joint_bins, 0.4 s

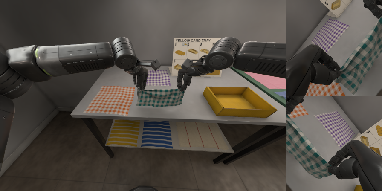R joints 135 43 -117 101 93 -55 39, 564 -166 980, -1 -1 -100, 94 34 -1, 0, tips 16 39 125, 22 53 126, 7 53 127, -13 47 121, -28 49 109. L joints 123 27 -99 96 82 -66 54, 564 32 979, 0 1 -100, -94 34 0, 0, tips 16 -39 124, 21 -51 126, 4 -50 125, -12 -47 122, -28 -49 109. Torso joints 184. Base. Head 3 32. Camera 165 4 1273, 75 4 -66, 5 -100 -1

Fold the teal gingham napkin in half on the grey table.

117 123 121 122 118 142 130 1 128 128 128 128 128 128 128 128 128 128 128 128 128 128 128 120 126 118 121 120 143 128 0 128 128 128 128 128 128 128 128 128 128 128 128 128 128 128 127 128 128 128 128 128
